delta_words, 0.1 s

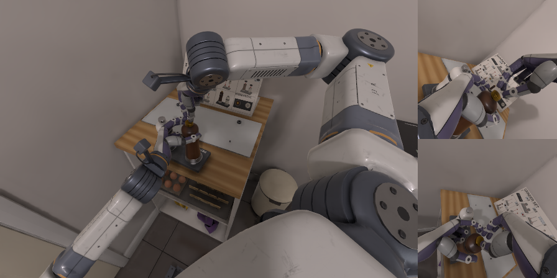R -58 324 399, 0 100 -1, -39 0 92, 9, tips 15 35 124, 24 59 125, 7 59 125, -10 40 66, -21 39 59. L -60 377 399, 82 9 57, 57 0 -82, 67, tips 15 -6 125, 24 -88 125, 6 -87 126, -10 -40 65, -21 -39 58. Base. Head -37 47. Camera 1411, 0 73 68, 100 0 0

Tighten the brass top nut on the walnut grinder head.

R near 1 tipaway 0t500500500i500500500m500500500r500500500l501500500 L right 0 close 1t500500500i500500500m500500500r500500501l500500501
